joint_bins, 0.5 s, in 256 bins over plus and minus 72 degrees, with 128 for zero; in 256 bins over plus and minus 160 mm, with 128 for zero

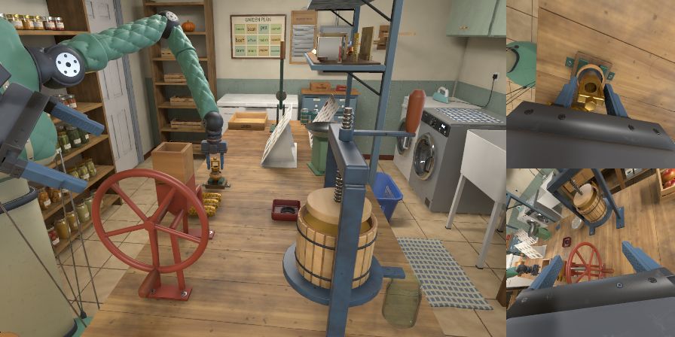R joints 77 54 -67 115 -93 50 32, 783 -111 486, 42 69 -59, 58 -70 -41, 110. L joints 11 108 -59 120 -98 40 143, 379 682 97, 0 0 -100, 86 52 0, 49. Torso joints 882. Base. Camera 1234 -358 650, -49 78 -39, 85 53 -1

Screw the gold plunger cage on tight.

128 128 128 128 128 128 128 255 128 128 128 128 128 128 122 0 128 128 128 128
